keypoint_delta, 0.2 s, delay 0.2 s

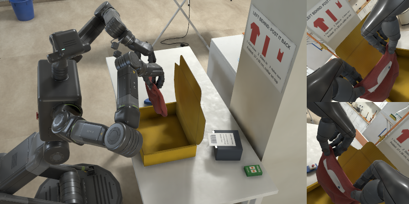R 2 882 1122, 13 98 11, 76 -17 62, 3, tips 14 33 126, 18 50 125, 4 52 125, -13 48 122, -27 49 110. L -27 881 1238, 17 99 -3, -97 17 18, 3, tips 16 -37 125, 22 -56 126, 3 -54 126, -13 -49 122, -28 -49 109. Base. Camera 1187, 0 66 75, 100 0 0

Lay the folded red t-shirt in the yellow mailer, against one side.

R500501502504498501497500495t504530489i502486494m501493496r500499499l500500500 L500500503504500498496501500t501477490i498515494m501508496r500501500l500500500 B501409499
